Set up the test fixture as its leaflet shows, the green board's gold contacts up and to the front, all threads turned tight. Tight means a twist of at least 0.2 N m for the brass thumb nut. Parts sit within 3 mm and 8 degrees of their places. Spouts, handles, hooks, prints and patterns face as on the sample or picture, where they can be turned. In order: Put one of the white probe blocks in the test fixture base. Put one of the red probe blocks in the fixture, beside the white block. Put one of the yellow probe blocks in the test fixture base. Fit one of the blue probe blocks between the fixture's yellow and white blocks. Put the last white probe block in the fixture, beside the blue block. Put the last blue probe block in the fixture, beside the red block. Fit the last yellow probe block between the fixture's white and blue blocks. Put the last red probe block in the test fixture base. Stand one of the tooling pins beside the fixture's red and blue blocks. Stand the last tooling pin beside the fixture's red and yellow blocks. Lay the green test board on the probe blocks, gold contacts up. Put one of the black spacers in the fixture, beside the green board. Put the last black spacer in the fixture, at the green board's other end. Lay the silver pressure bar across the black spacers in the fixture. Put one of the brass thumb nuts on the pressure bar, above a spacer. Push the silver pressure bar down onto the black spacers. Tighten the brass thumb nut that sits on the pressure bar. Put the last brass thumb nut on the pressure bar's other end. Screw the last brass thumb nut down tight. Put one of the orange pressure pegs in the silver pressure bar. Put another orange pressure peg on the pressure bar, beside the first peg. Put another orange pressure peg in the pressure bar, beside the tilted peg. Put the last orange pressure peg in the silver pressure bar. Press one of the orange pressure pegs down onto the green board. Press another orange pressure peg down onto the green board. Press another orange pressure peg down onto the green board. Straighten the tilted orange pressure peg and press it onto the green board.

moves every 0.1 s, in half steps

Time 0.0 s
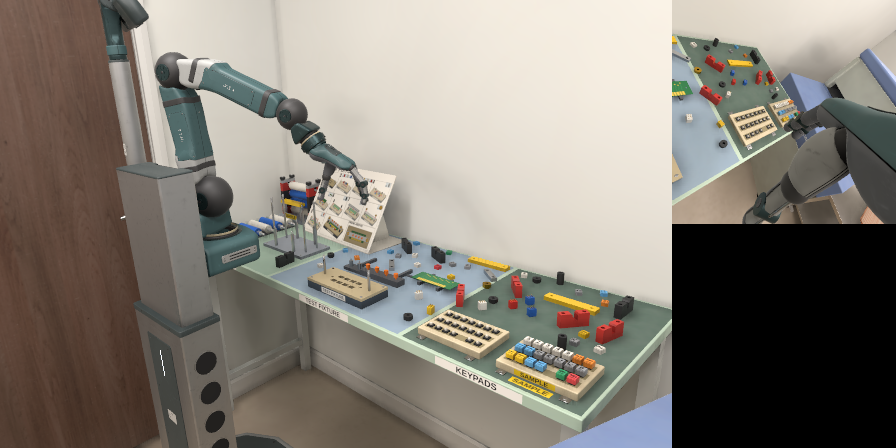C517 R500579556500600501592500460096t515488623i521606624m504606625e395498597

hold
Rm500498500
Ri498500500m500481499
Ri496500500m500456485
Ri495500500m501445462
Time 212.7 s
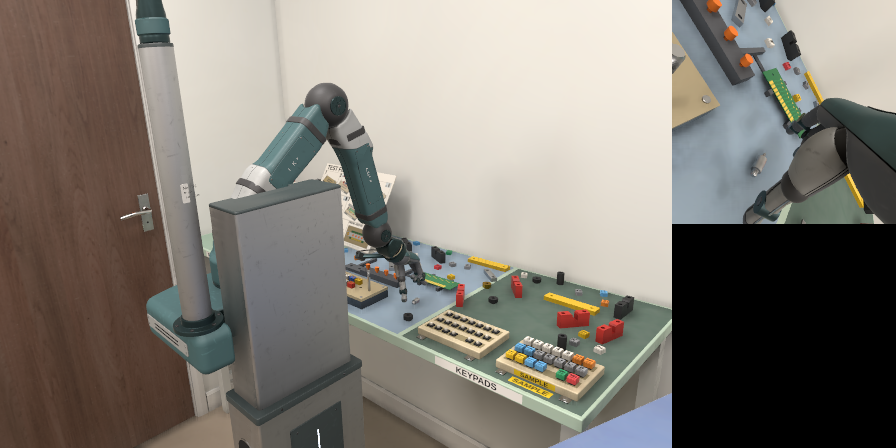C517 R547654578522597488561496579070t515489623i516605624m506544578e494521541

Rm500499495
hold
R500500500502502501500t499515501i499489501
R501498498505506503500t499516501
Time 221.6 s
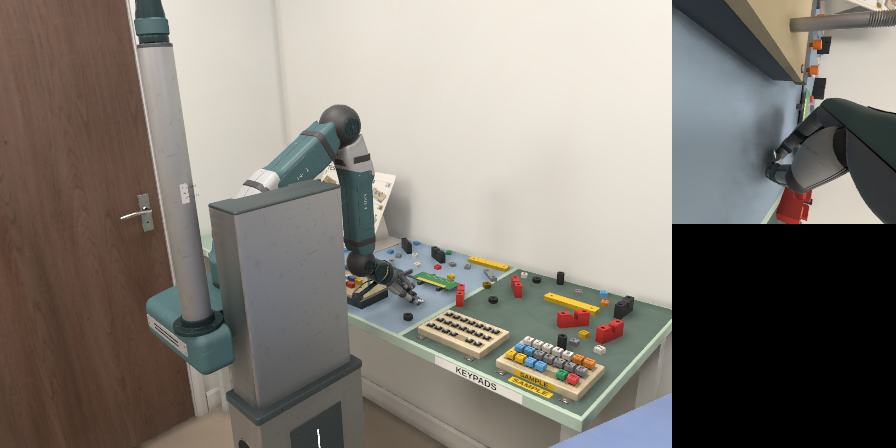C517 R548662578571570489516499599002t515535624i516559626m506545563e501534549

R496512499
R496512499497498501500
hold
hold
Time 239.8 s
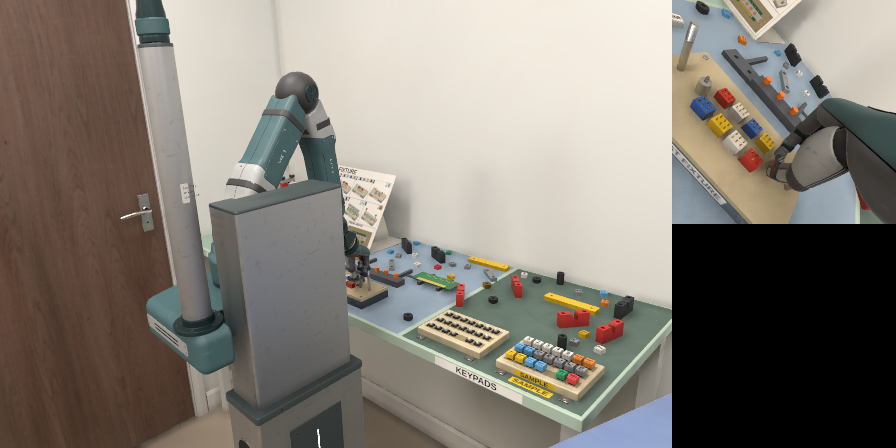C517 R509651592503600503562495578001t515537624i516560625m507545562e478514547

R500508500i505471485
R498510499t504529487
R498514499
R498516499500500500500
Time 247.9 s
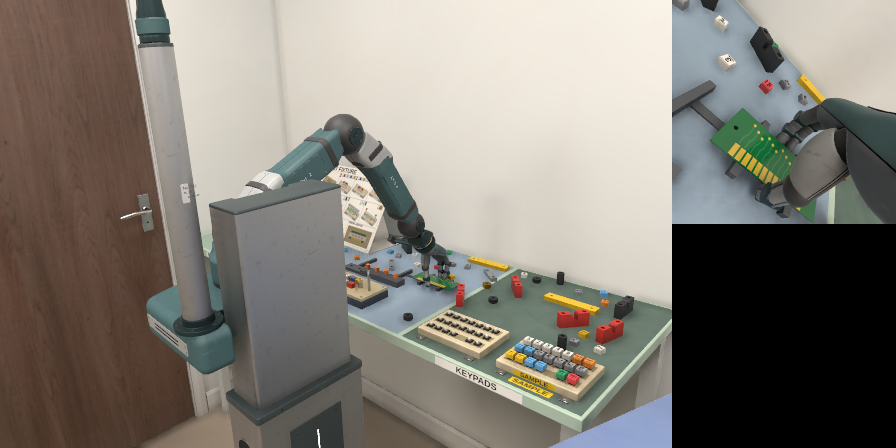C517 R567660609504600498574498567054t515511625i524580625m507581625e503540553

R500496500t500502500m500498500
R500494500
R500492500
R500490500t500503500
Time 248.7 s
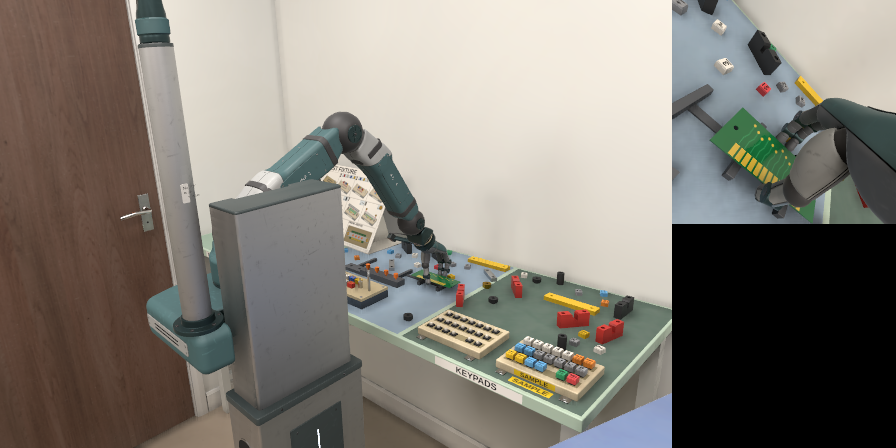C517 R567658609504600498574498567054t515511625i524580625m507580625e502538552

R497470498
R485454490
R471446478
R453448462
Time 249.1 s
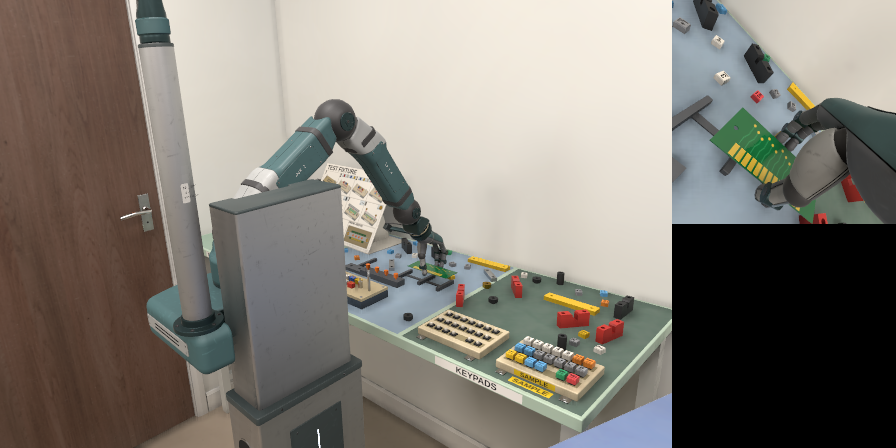C517 R563648605504600498574498567054t515511625i524580625m507580625e498531549

R436458448
R429464444
R429466444
R434470447
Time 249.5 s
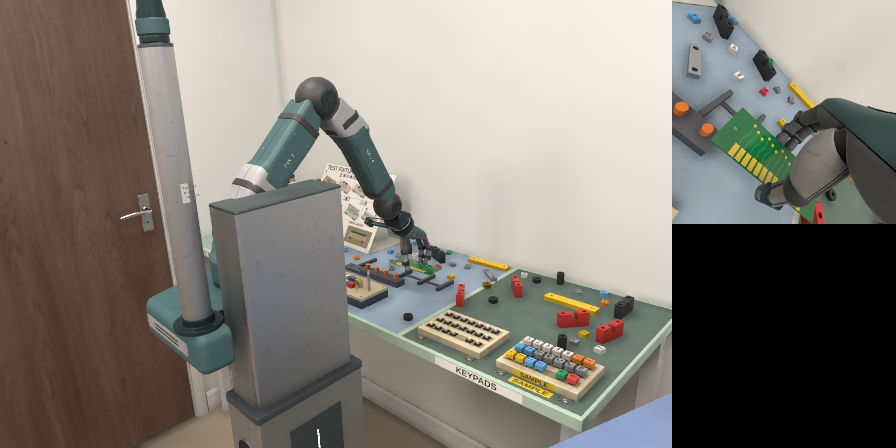C517 R551641595505600498574498567054t515511625i524580625m507580625e489518542

R440474453
R456480466
R472486477
R486494488
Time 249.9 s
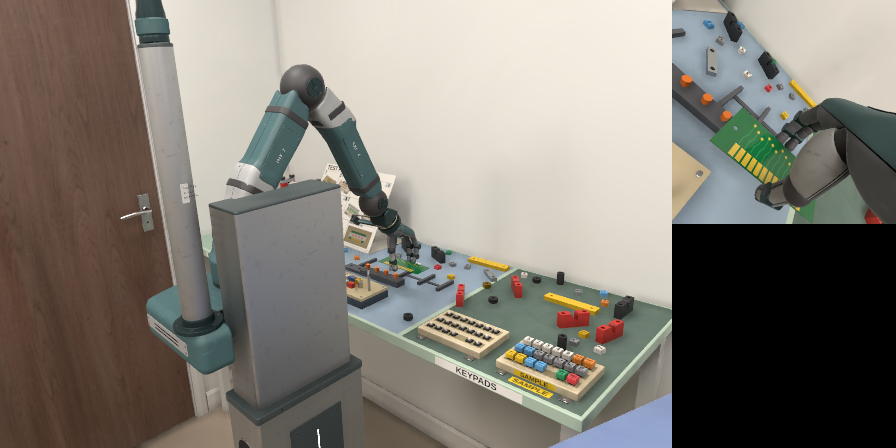C517 R541637587505600498574498567054t515511625i524580625m507580625e482511536

hold
hold
hold
B503500500
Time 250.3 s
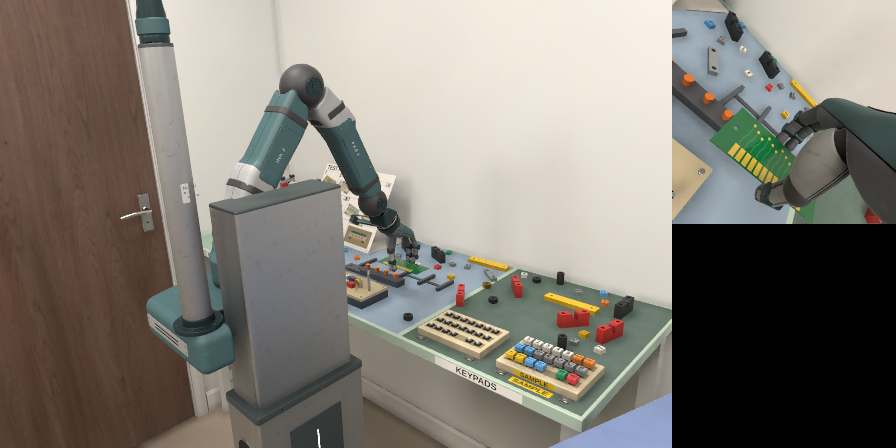C517 R540637587504600498574498567054t515511625i524580625m507580625e482510536

B514500500
B530500500
B545500499
B554500499
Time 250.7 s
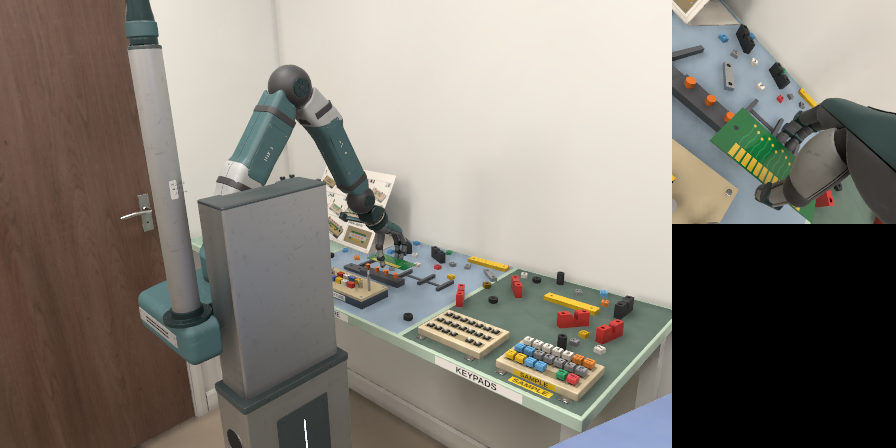C517 R531637597504600498574498567054t515511625i524580625m507580625e474511544

B557500499
B555500499
B548500499
B537500500
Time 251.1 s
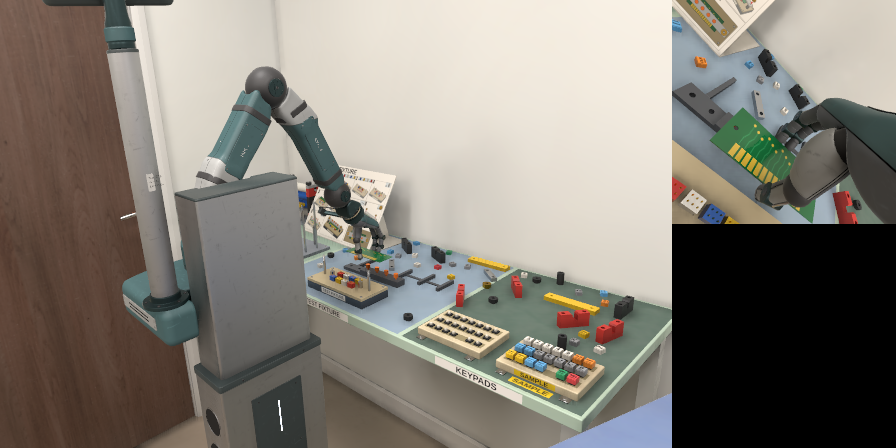C517 R516637614504600498574498567054t515511625i524580625m507580625e459511561

B521500500
hold
hold
hold
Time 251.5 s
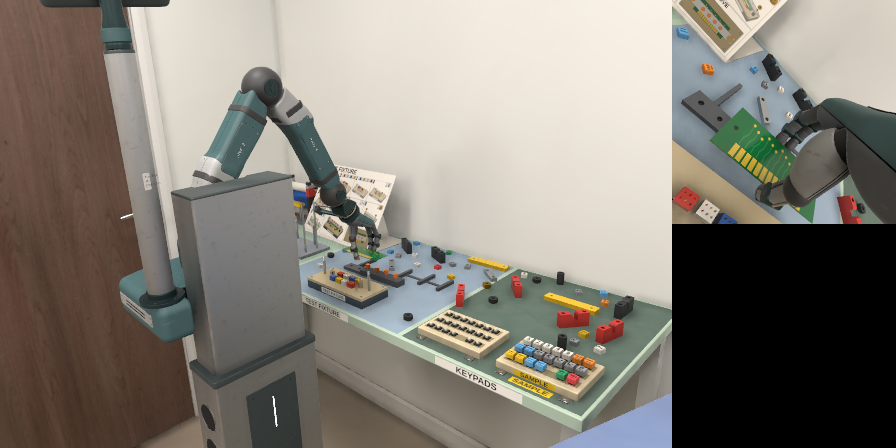C517 R515637615504600498575498567054t515511625i524580625m507580625e456511565

hold
hold
hold
hold
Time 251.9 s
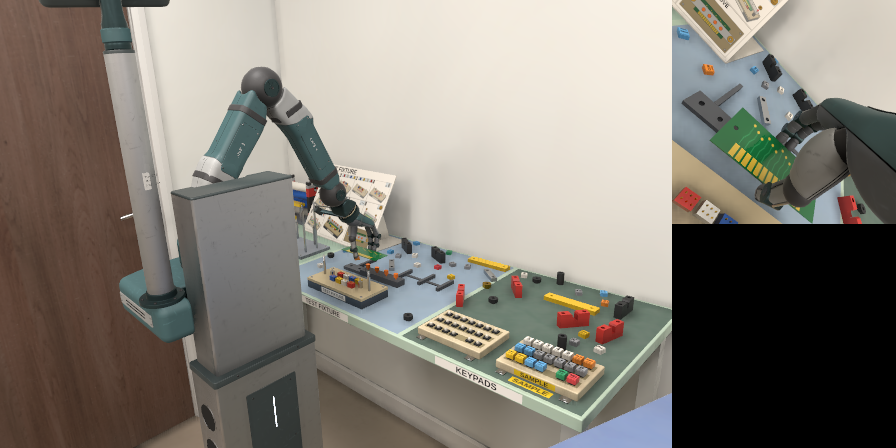C517 R514637616504600498575498567054t515511625i524580625m507580625e456511565

hold
R488502492
R474502481
R457504467
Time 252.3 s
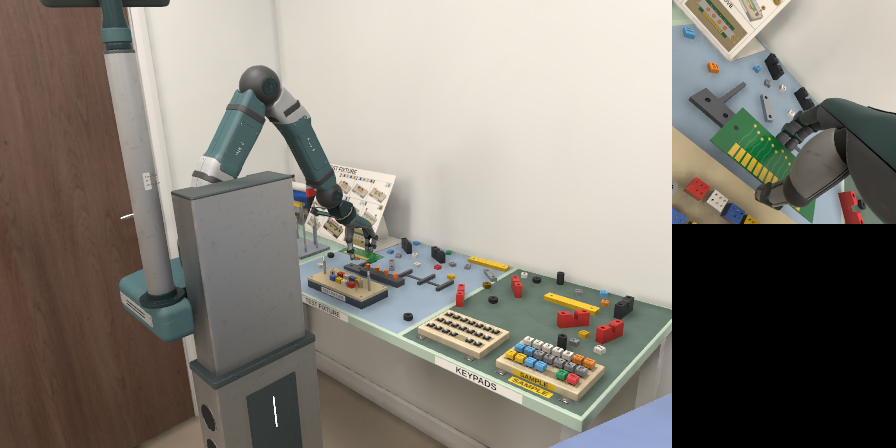C517 R512637614504600498574498567054t515511625i524580625m507580625e454510564

R442508457
R442522457502502501500
R451534465
R473538480
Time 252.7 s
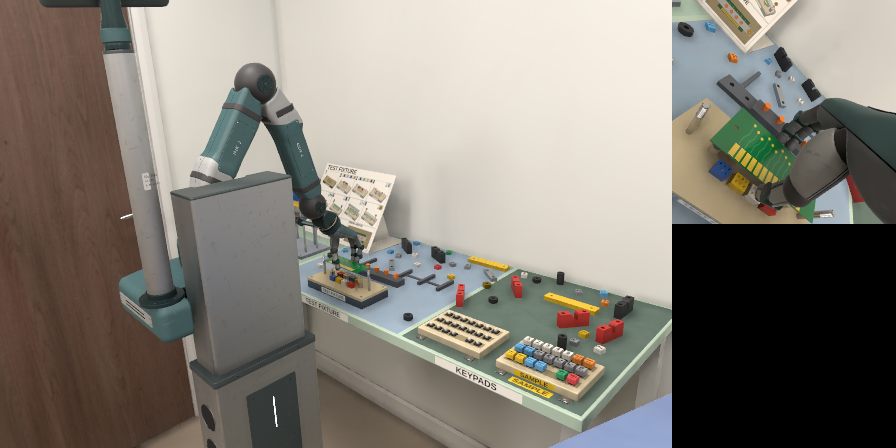C517 R500641605504600499575498566054t515511625i524580625m507580625e452508563

R490534493
R498520499
hold
R500500500
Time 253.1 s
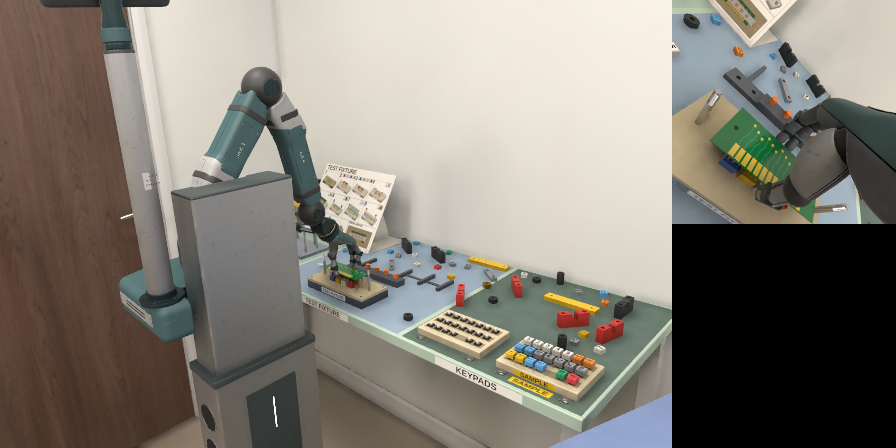C517 R499646604504600499575498566054t515511625i524580625m507580625e455511565

hold
hold
R502506501
R502510501
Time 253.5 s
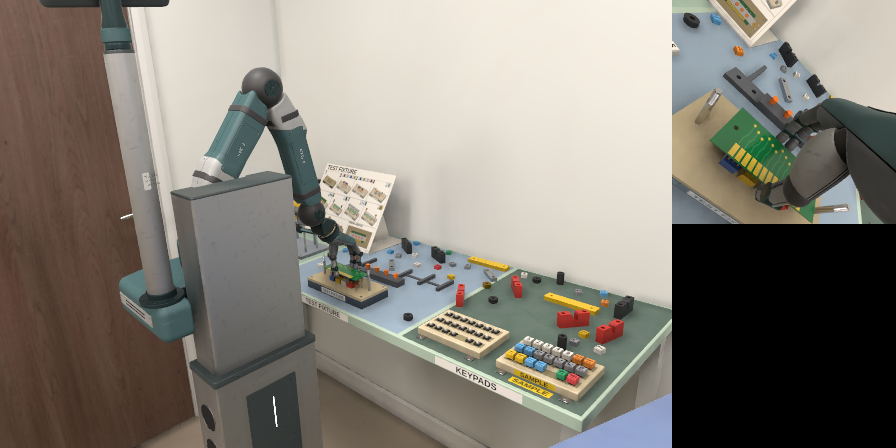C517 R499647605504600499575498566054t515511625i524580625m507580625e456511566

R502514501
R500514500
R501514498t501503500i500498500
R501512498
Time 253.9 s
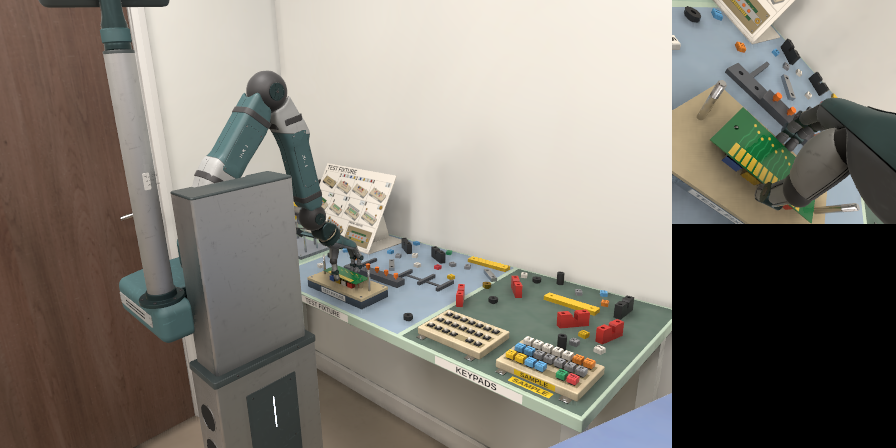C517 R499650604504600498575498566053t515511625i524580625m507580625e458513567

R500508500
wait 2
Rt501502500i500499500
Rt500501500m500499500
Rt500499500i500501500m500501500
Rt500497500i500503500m500504500
Rt500495500i500506500m500506500
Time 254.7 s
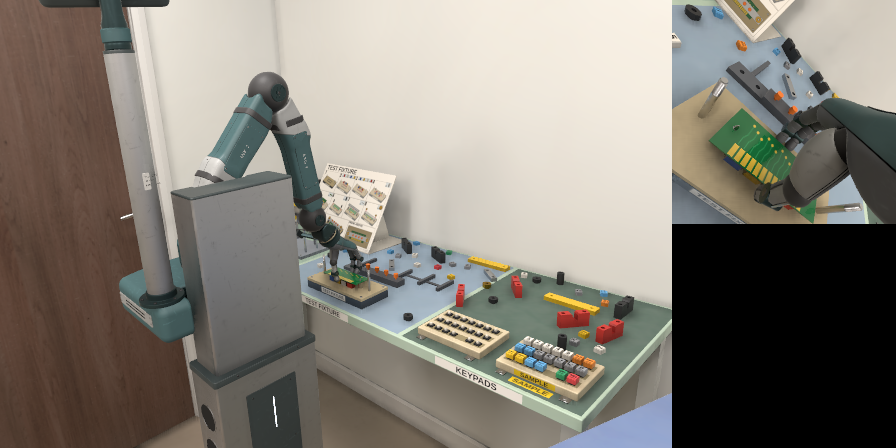C517 R499650605504600499575498566056t515510625i524581625m507581625e459514568

Rt500495500i500506500m500506500
Rt500498500
Ri500502500
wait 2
R500498500
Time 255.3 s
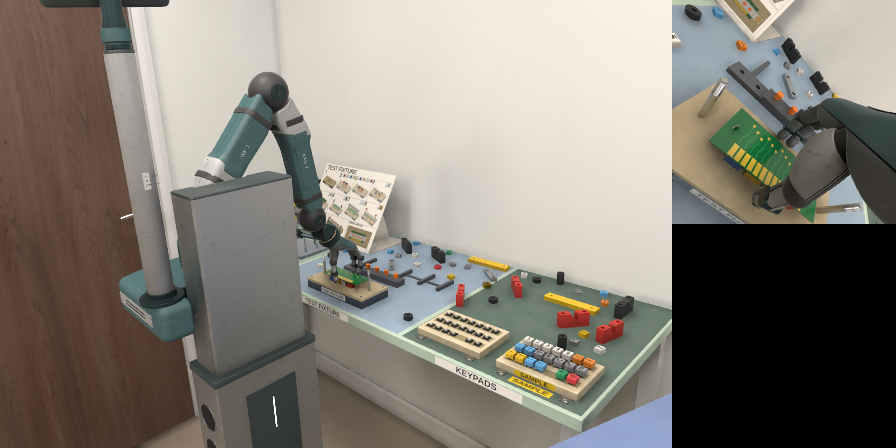C517 R499650605504600499575498566065t515506625i524587625m507587625e459514568

R500488500
R498474499
R498458499
R500450500
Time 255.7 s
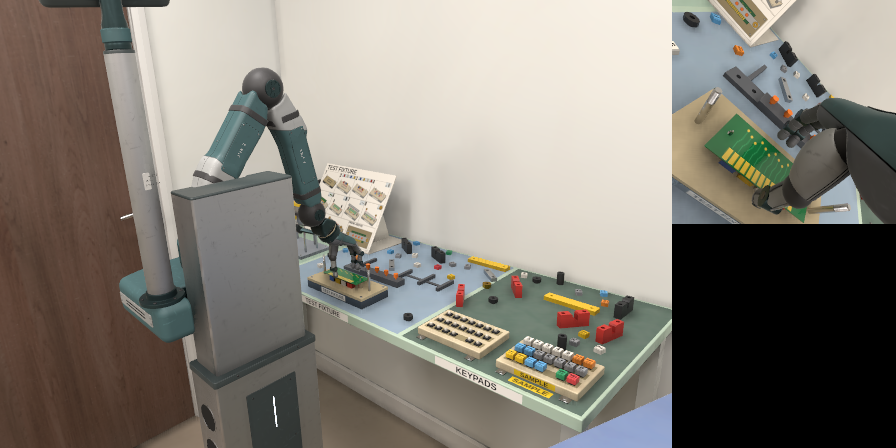C517 R499645604504600499575498566065t515506625i524587625m507587625e455510565

R500454500
R500466500
R500482500
hold
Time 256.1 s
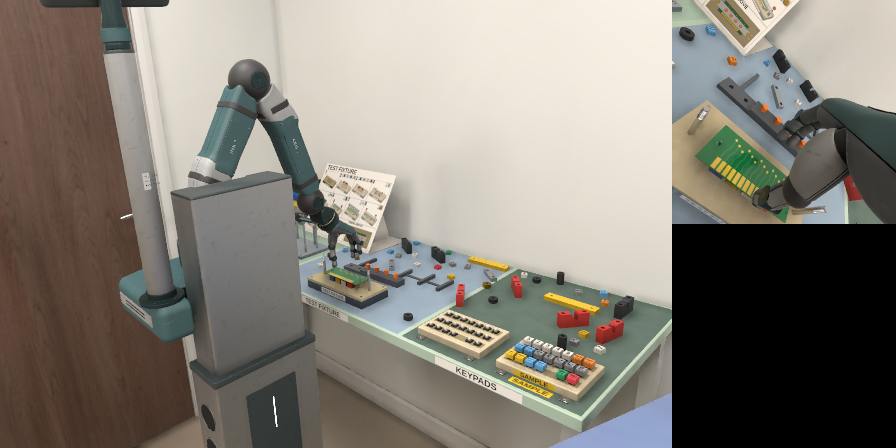C517 R499638604504600499575498566065t515506625i524587625m507587625e449506560

hold
hold
B495500500
B483500500
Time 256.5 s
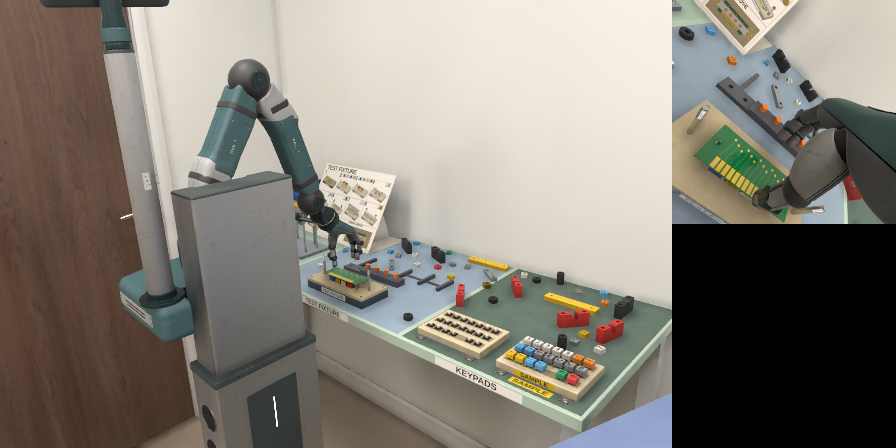C517 R500638604504600498575498566065t515506625i524587625m507587625e450506560

R503500499500498500500 B468500500
B459500500
B460500499
B472500499
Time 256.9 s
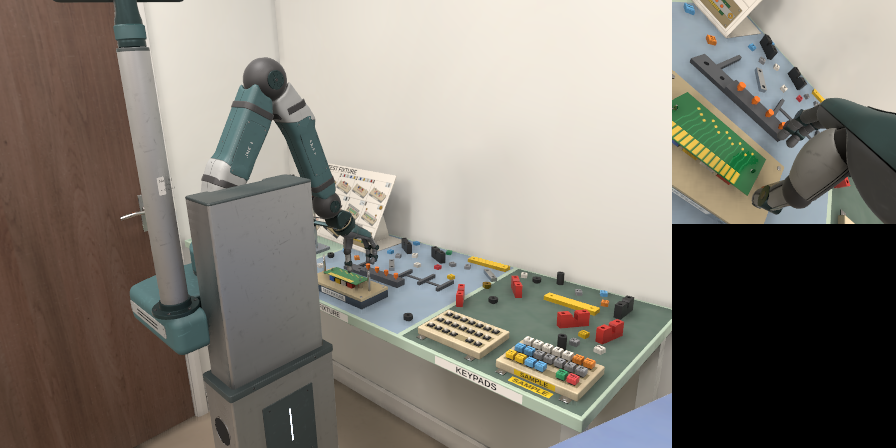C517 R511638591504600498575498566065t515506625i524587625m507587625e460506548

hold
B499500496
B502500489
B500500481
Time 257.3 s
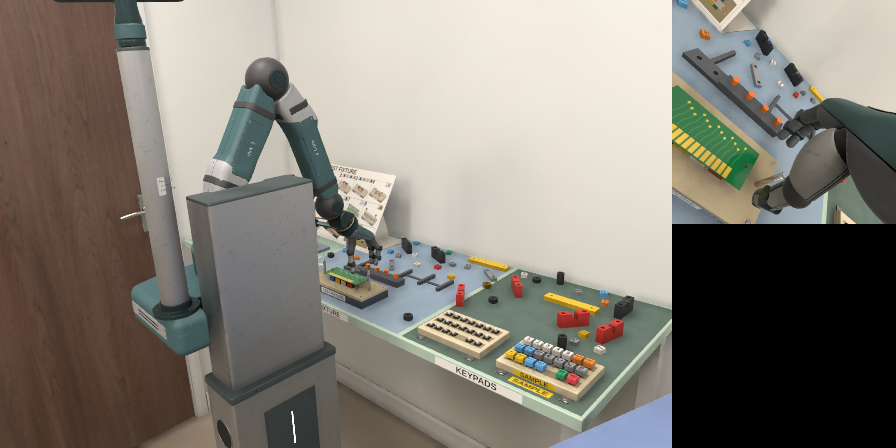C517 R512638590504600498576498566065t515506625i524587625m507587625e462506546

B500500475
R501500498 B500500468
R500500500500500500500 B500500462
B500500455
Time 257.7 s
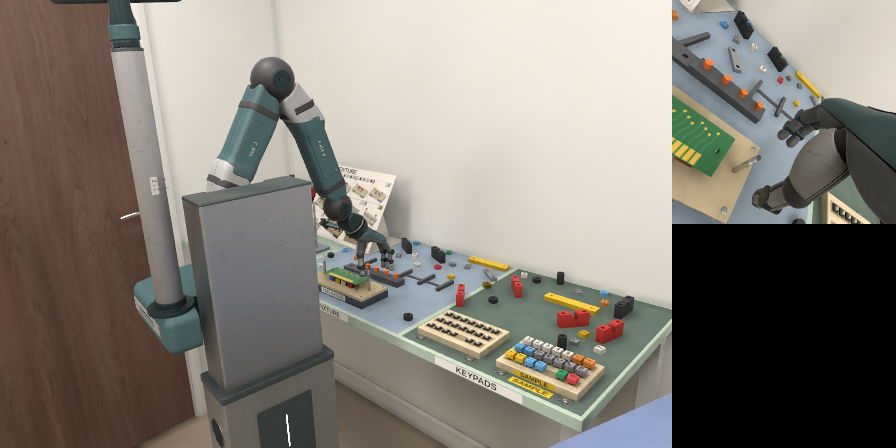C517 R520638583504600498581498558065t515506625i524587625m507587625e465506544

B500500450
B500500444
R500500500 B500500439
B500500434
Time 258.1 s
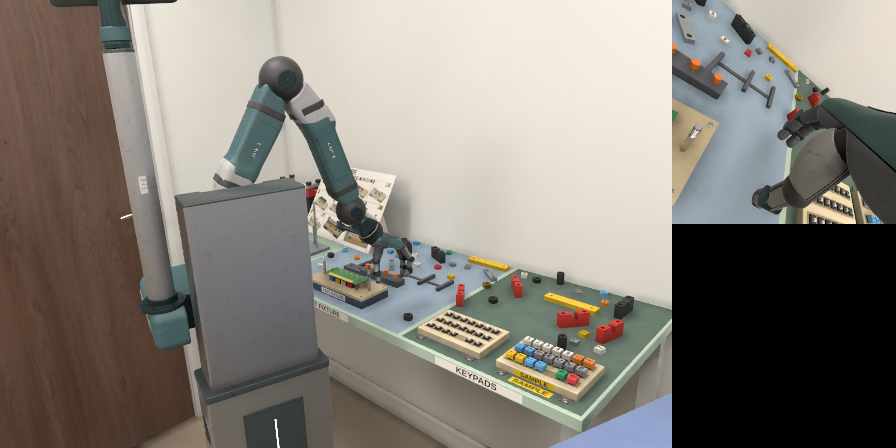C517 R532638567503600497591498542065t515506625i524587625m507587625e470506540

B500500430
B500500426
B500500423
B500500420
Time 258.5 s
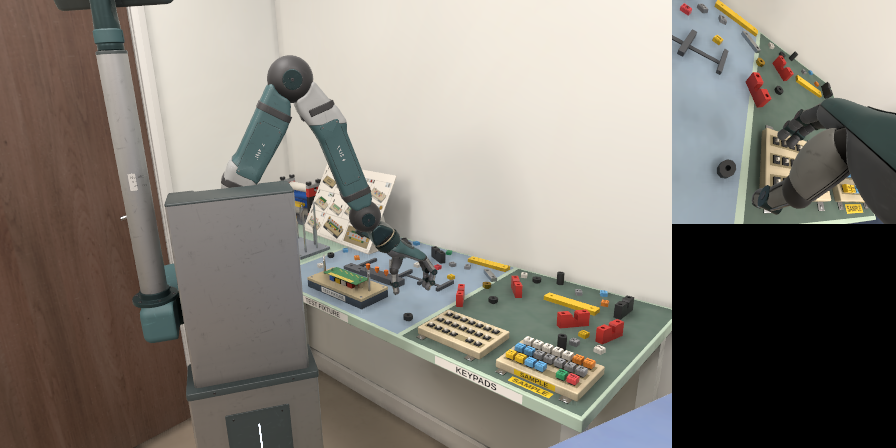C517 R541638548503600496597498524065t515506625i524587625m507587625e476506532

R499500497 B500500417
B500500415
B500500414
B500500414
